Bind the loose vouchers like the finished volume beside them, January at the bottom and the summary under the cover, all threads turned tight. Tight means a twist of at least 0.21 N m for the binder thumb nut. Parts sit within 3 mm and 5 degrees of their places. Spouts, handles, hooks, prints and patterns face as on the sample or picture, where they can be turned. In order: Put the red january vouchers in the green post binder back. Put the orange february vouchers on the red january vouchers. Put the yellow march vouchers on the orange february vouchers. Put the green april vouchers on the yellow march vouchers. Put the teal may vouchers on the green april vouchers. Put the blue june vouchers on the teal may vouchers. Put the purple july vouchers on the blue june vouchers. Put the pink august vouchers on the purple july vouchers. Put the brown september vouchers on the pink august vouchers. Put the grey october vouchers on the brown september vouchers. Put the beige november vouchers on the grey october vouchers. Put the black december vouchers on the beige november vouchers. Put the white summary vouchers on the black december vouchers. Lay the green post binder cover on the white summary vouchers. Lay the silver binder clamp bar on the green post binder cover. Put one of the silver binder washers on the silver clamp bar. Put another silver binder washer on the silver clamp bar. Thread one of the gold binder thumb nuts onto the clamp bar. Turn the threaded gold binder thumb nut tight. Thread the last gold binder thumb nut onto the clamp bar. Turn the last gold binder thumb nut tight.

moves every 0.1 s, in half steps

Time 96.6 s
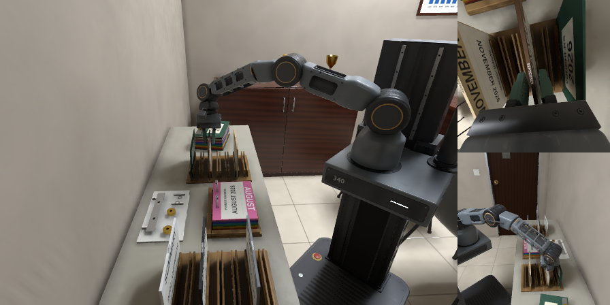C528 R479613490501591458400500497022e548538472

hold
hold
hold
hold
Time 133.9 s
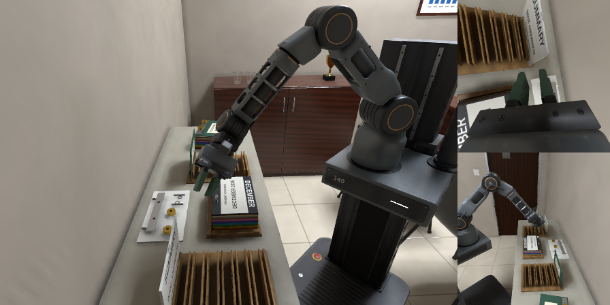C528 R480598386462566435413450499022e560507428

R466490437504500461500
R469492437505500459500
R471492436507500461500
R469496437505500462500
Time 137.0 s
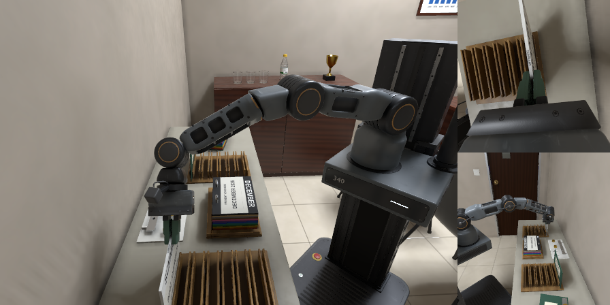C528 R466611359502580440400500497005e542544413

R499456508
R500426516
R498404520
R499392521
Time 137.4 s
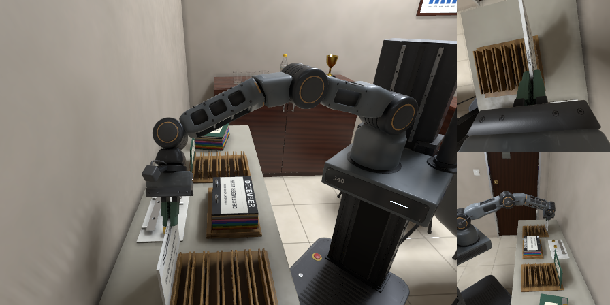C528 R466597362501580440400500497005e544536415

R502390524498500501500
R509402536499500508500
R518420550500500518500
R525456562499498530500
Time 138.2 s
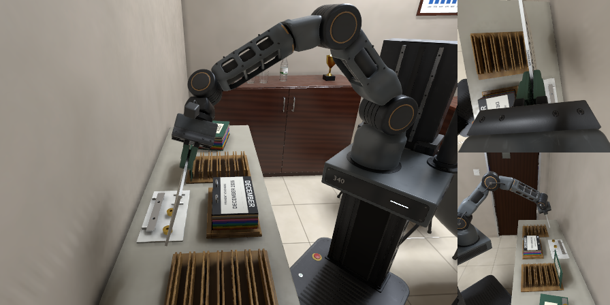C528 R474576383475575438406466497005e563504427

R532522567501500538500
R532524567498500538500
R530524568498500538500
R528526568501498538500
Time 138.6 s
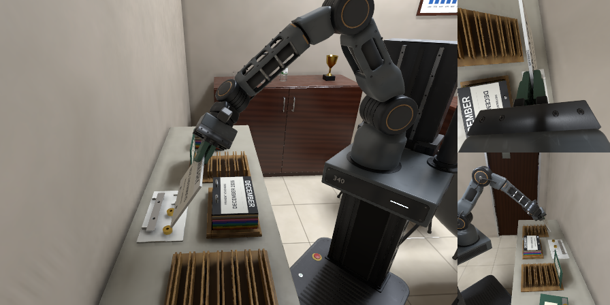C528 R481581397455564438419442499005e570497433

R529528567501498538500
R532532564499500540500
R535536562497500541500
R544542557500500541500
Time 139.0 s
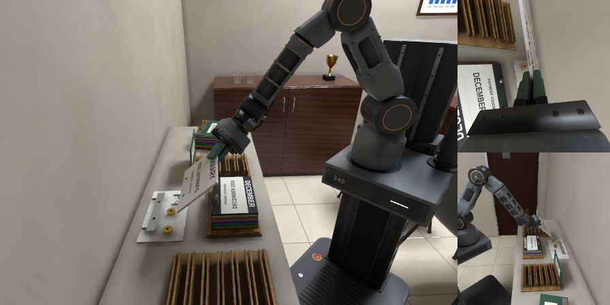C528 R488588411439549437438421499005e571497439

R552546553500500541500
R562554547499500540500
R567558543499500540500
R567558541501500538500
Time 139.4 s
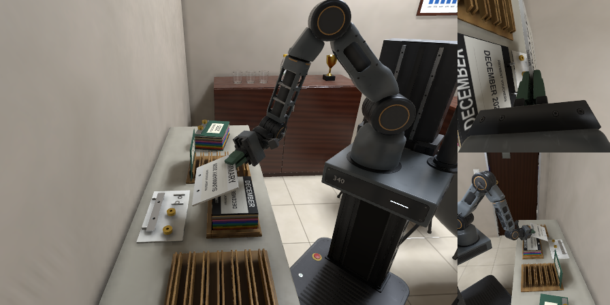C528 R500599421427529438463407499005e563503447

R563554536501500536500
R550542529499500527500
R534528519498500520500
R518514509
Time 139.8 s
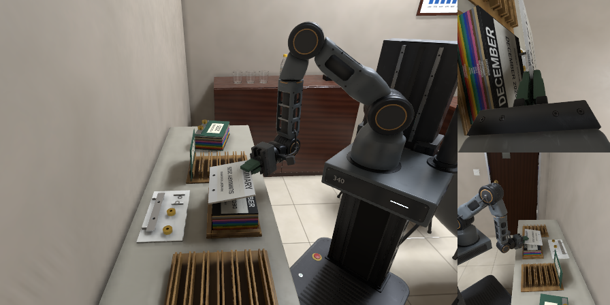C528 R511607428423513438483401500005e554516457

hold
hold
hold
hold
R502508499501500502500
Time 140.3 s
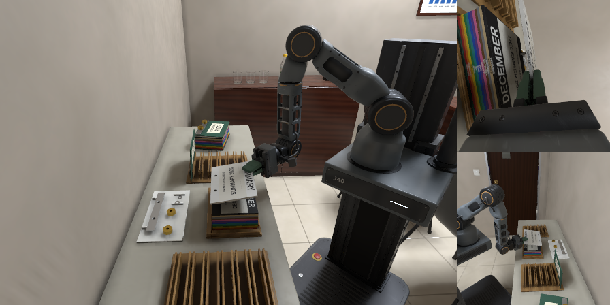C528 R512608428423513438484401500005e554517457

R504514499
R503516500
R501516502
R500518500499500498500
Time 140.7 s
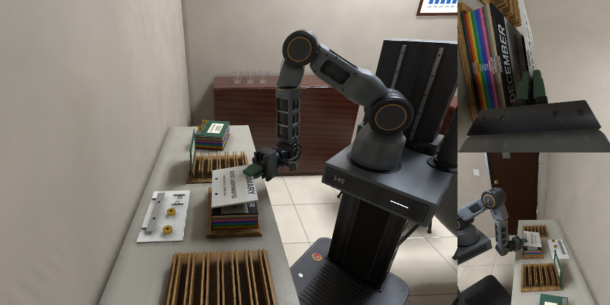C528 R512612428423513438485401499005e552520458

R500522500
R500524500
R500520500
R500510500
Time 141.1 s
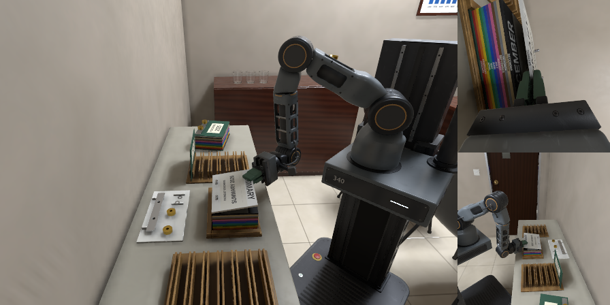C528 R512616428423513438484401499005e549525459

R500504500500500497500
hold
R500500500500500500500
R500500500500500500510
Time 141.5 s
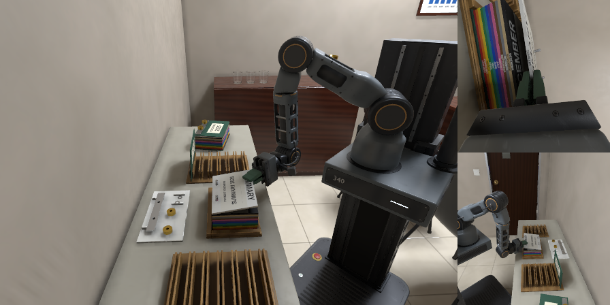C528 R512617428423514438483401499005e549525459

R500500500500500500509
hold
hold
R501498502
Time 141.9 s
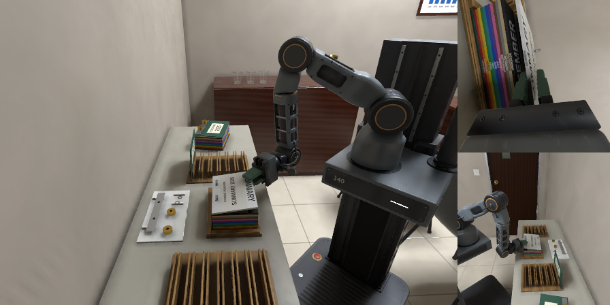C528 R512617428423514438483402499014e549525459

R516498510
R532498520
R543494530501498502500
R543486530503496500508
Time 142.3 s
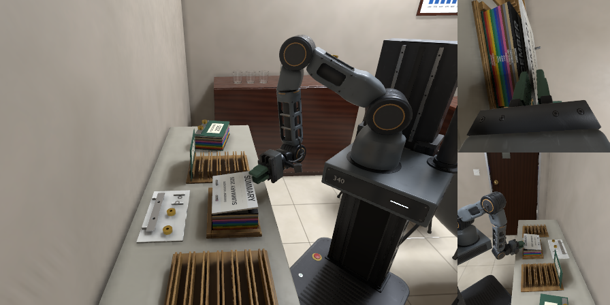C528 R519616433423514437483401498014e551524464

R523470522511488501500
R500458516518478503500
R481466515524472504500
R476482518525472502500
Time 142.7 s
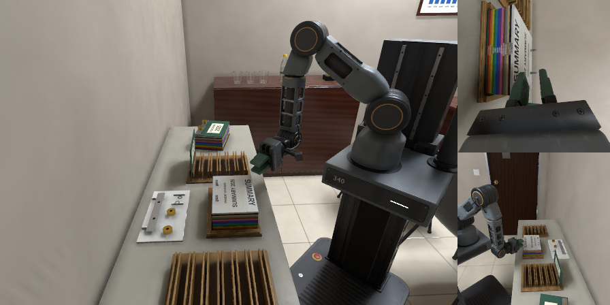C528 R519609436433522429486402483022e560514467

R473490517525472502500
R474492519525470502500
R476494518528470503500
R477494519528472503500
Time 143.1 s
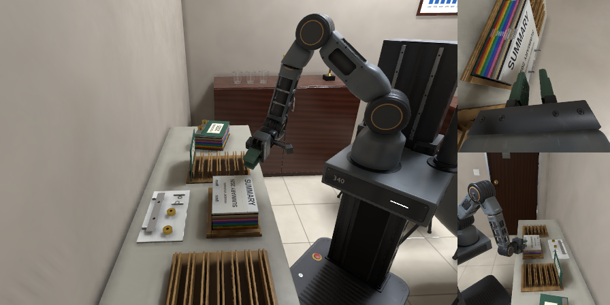C528 R513607440449535422494408462022e563510465

R476494518525472502500
R477494519525470502500
R477494519525470502500
R477494519525470502500
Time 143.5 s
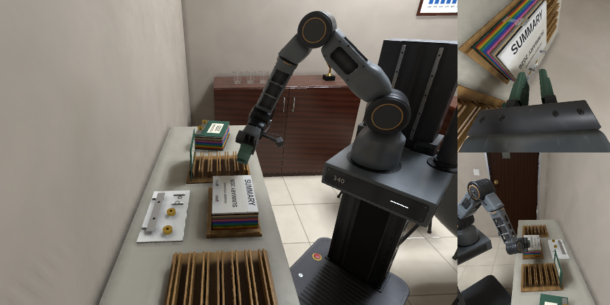C528 R509606444466549420506416446022e564508464

R477494519527472504500
R475496520527472504500
R478494521525472502500
R477494522525470502500
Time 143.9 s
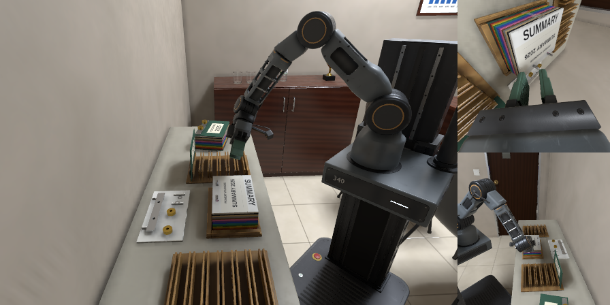C528 R504605449481563425520428434022e563508462

R477494522525470502500
R477494522525470502500
R475494520525472502500
R474494522527472504500
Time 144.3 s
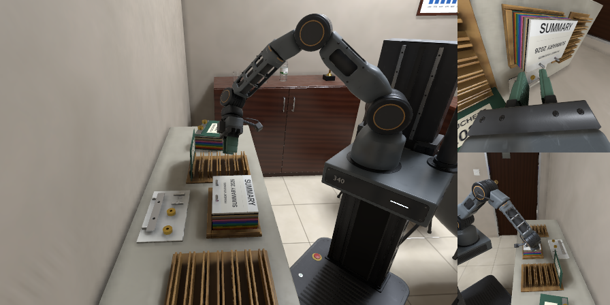C528 R499604453495576435537441428022e560510460

R475494523527472504500
R475492523527470504500
R475492523525470502500
R474492522525472502500
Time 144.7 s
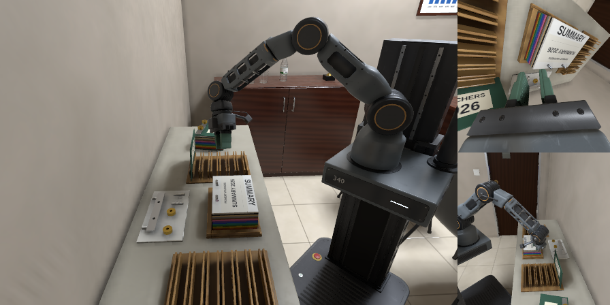C528 R493602458505587451554456428022e558512458

R475494520525472502500
R475494520527470504500
R477492519527470504500
R477492519527472504500
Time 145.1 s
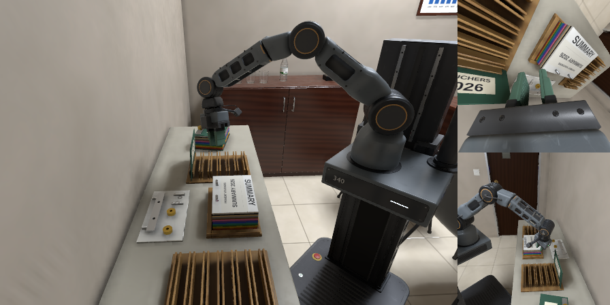C528 R488601463512595470570471434022e555514455

R477494519525472502500
R478494521525470502500
R478492518525470502500
R478492518525472505500
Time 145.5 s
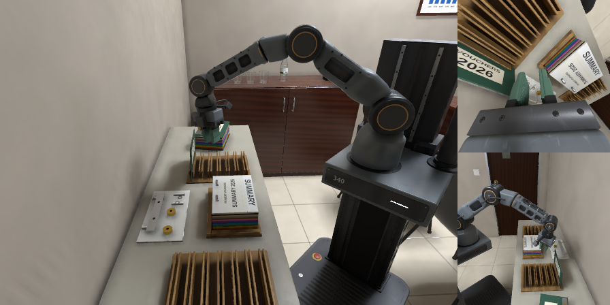C528 R483599467514599491583483447022e552516452

R477492519525472505500
R477492519527470504500
R476492518525470502500
R476492518525470502500
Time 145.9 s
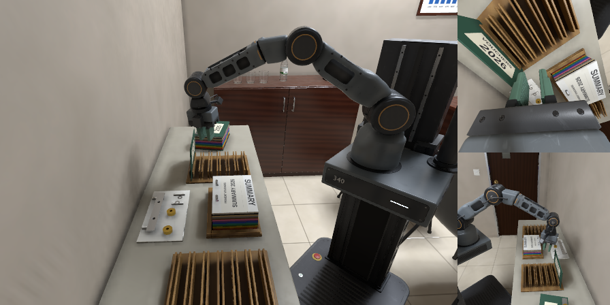C528 R478598471511599511593494464022e551518449

R475490520527472504500
R474490519527470504500
R473492517527470504500
R471496521525472502500
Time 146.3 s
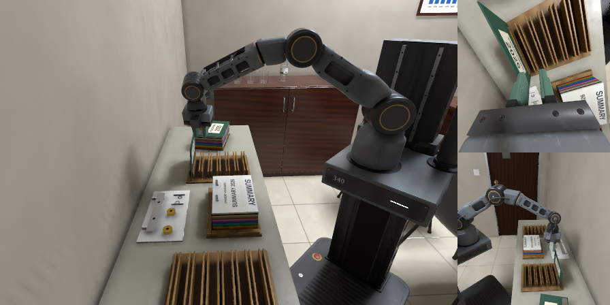C528 R473596475504595532599501484022e550519446

R464502525524472504500
R459508526524474504500
R464514522520480502500
R473512517513486503500
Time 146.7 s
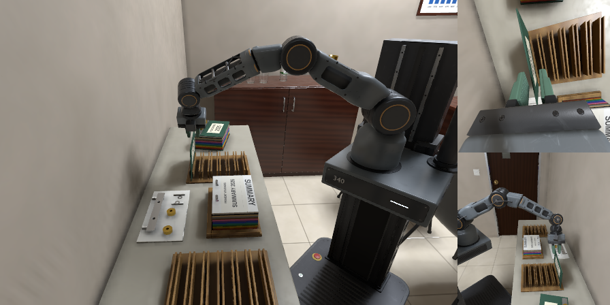C528 R465598480496589545600503501022e547524445

R485508510507492502500
R495502504
hold
hold
R500516500
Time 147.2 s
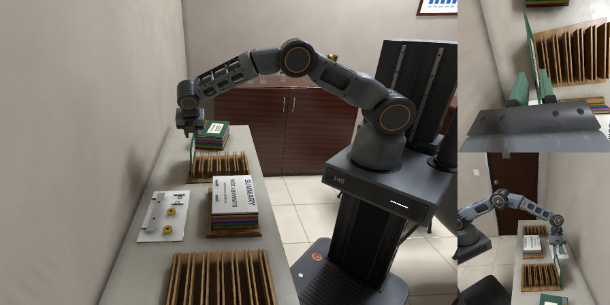C528 R464598481494588547600504504022e546525445

R499534498
R499548498
R497550500
R497542500
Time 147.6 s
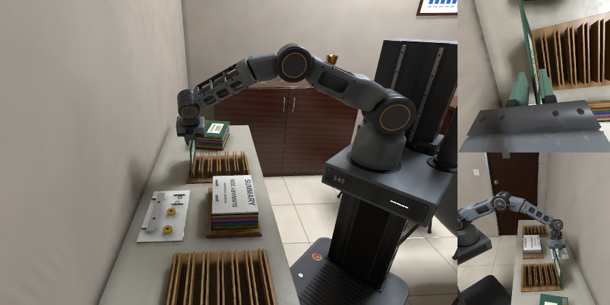C528 R464607480495588547600504504022e544529446

R499532498
R500516500
hold
R500500500
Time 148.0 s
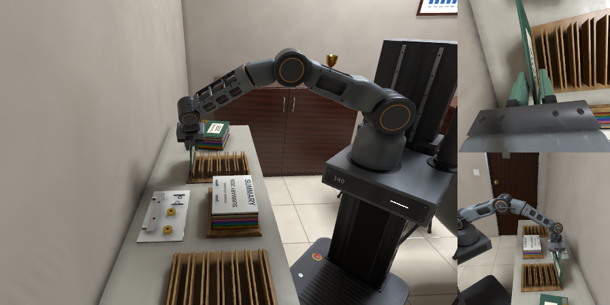C528 R463611480495588547600504504022e543532446

R500500500498500501478
hold
R500500500
hold
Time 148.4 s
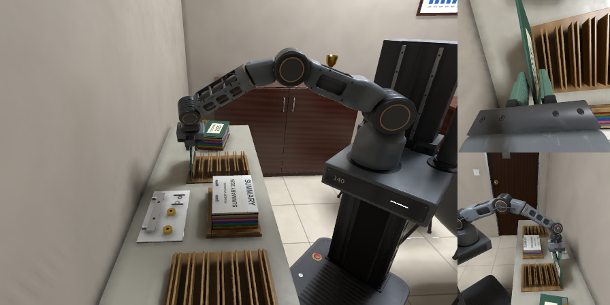C528 R464611480494588546600505504017e543531446

hold
hold
hold
hold
R500496500
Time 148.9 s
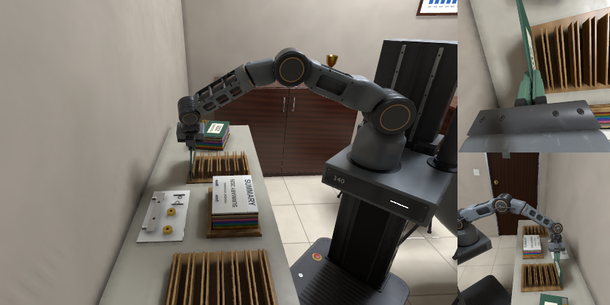C528 R463611480494588546600505504003e543531446

R502480496
R502458490
R506430482
R507408476
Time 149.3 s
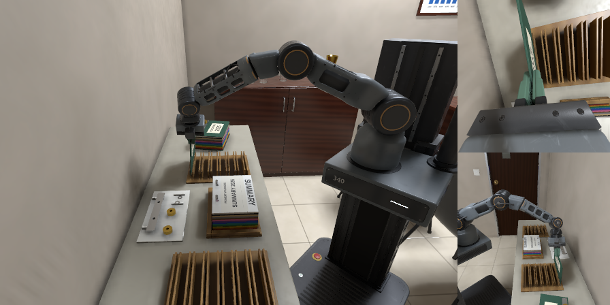C528 R464601478494588546600505504003e545527445

R507396474
R508394472
R514402463501500507500
R519418448500500516500
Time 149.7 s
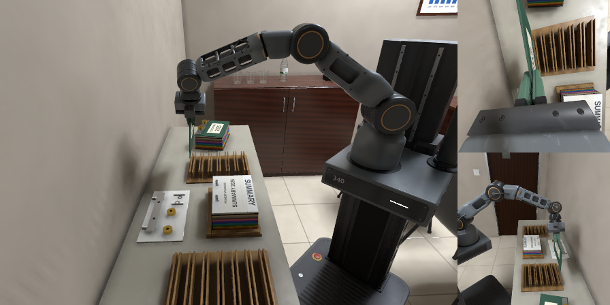C528 R466580471491588547600509504003e551515441

R528454433499500524500
R533488424498500533500
R536510421499500537500
R536516421498500538500
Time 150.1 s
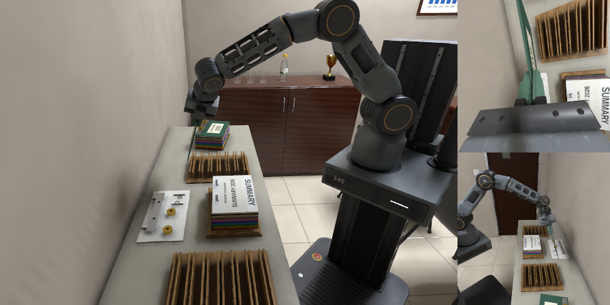C528 R473577455470583546595532504003e564502435

R534520422498500538500
R532522422498500538500
R532524422498502538500
R530526423498502538500
